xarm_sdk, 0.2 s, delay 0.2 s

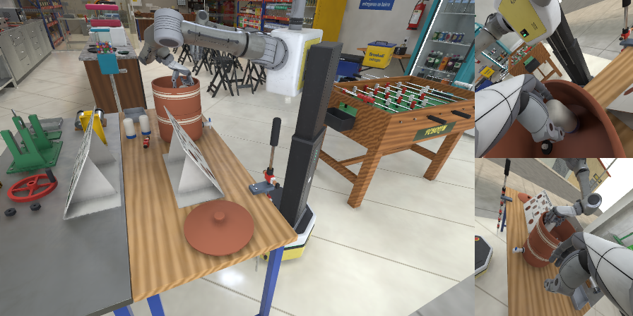R 645 18 1189, 0 0 -100, -27 96 0, 36, tips 14 25 134, 25 77 136, 6 77 136, -11 43 71. L 501 310 1089, 0 1 -100, 69 72 0, 38, tips 13 -14 134, 16 -88 135, 7 -47 80, -11 -44 71. Base. Camera -402 1214 1481, 44 -72 -54, -84 -54 4
right.set_servo_cartesian([645.1, 18.5, 1189.1, 180.0, 0.1, -164.6])
right.set_gripper_position(293)
right.move_thumb(14.3, 24.8, 134.2)
right.move_index(25.3, 76.9, 135.5)
right.move_middle(6.4, 76.6, 135.5)
right.move_ring(-10.7, 43.5, 71.3)
left.set_servo_cartesian([501.0, 310.1, 1088.6, 179.8, -0.6, 136.0])
left.set_gripper_position(310)
left.move_thumb(12.5, -13.6, 133.9)
left.move_index(15.8, -87.9, 135.3)
left.move_middle(6.7, -47.4, 80.0)
left.move_ring(-10.7, -43.7, 71.0)
base.move(0.0, 0.0, 0.0)

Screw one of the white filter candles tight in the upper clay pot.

right.set_servo_cartesian([645.1, 18.2, 1189.0, 180.0, 0.1, -164.6])
right.set_gripper_position(297)
right.move_thumb(14.6, 24.9, 134.3)
right.move_index(25.1, 77.3, 135.0)
right.move_middle(6.5, 76.5, 135.6)
right.move_ring(-10.6, 43.5, 71.4)
left.set_servo_cartesian([501.0, 310.3, 1089.7, 180.0, 0.3, 185.2])
left.set_gripper_position(307)
left.move_thumb(12.1, -13.8, 133.9)
left.move_index(15.8, -88.1, 135.3)
left.move_middle(6.7, -47.4, 80.1)
left.move_ring(-10.8, -43.4, 70.3)
